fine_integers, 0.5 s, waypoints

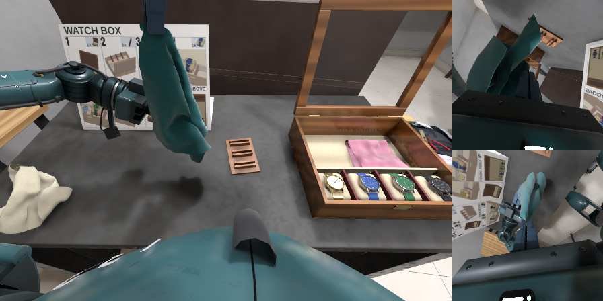R 392 132 356, 3 26 -96, -76 -62 -19, 2. L 443 144 158, 8 -92 -38, 95 19 -27, 2. Base. Head 6 49. Camera 107 8 434, 66 7 -75, 10 -100 0
39208,13245,35635,-26179,12129,1218,185,44298,14408,15775,12076,17755,-11238,174,0,0,0,997,8513

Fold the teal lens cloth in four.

39215,13043,35274,-27219,9376,904,135,44069,15497,16303,13072,17438,-10419,0,1,-30,-1,1010,8511
